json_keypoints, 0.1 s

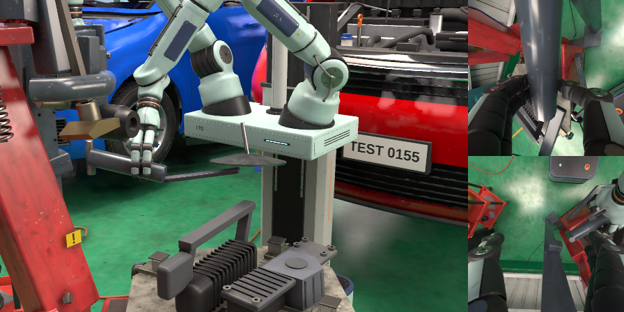R 618 -252 1102, 0 0 -100, 0 100 0, 152, tips 0 -92 177, 15 90 178, -15 90 178. L 603 -21 886, 48 31 -82, -63 -54 -57, 35, tips 0 28 176, 15 -27 180, -15 -32 180. Camera 1552 1005 1337, -76 -58 -28, -60 80 0
{"right": {"points": [617.9, -252.4, 1222.4, 617.6, -338.5, 1102.3, 617.9, -166.2, 1102.4], "thumb": [0.0, -91.7, 176.7], "index": [15.2, 90.1, 178.2], "middle": [-15.2, 90.1, 178.2]}, "left": {"points": [546.3, -57.8, 984.7, 586.2, -35.3, 870.4, 620.7, -5.8, 901.5], "thumb": [0.0, 27.7, 175.7], "index": [15.2, -27.4, 179.6], "middle": [-15.2, -32.2, 180.0]}}

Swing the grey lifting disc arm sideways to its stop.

{"right": {"points": [617.2, -251.9, 1222.9, 617.1, -338.0, 1102.8, 617.3, -165.7, 1102.9]}, "left": {"points": [542.1, -57.5, 987.8, 586.5, -32.8, 877.1, 612.8, -10.3, 900.6], "thumb": [0.0, 28.1, 175.7], "index": [15.2, -24.1, 178.3], "middle": [-15.2, -29.7, 179.2]}}
